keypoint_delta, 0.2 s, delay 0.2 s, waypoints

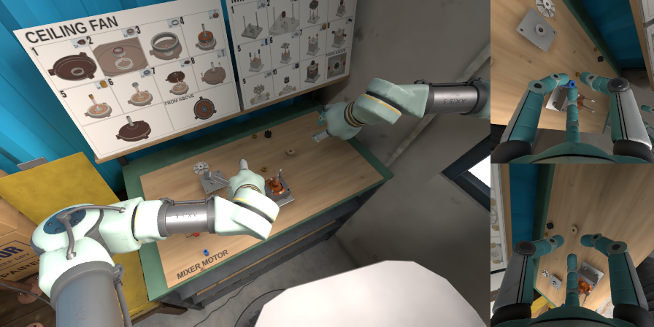R 229 487 464, -15 85 50, 18 52 -84, 31, tips 0 -24 147, 21 12 147, -20 12 146. L -8 527 321, -7 69 72, -7 -73 68, 18, tips 0 22 147, 13 -7 148, -13 -7 148. Base. Camera 683, -1 82 58, 100 1 0

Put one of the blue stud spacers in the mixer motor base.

R501501500t500500500i499500500m500500500 L571487482524507492518486513t500500500i496500499m504501499 B500500500
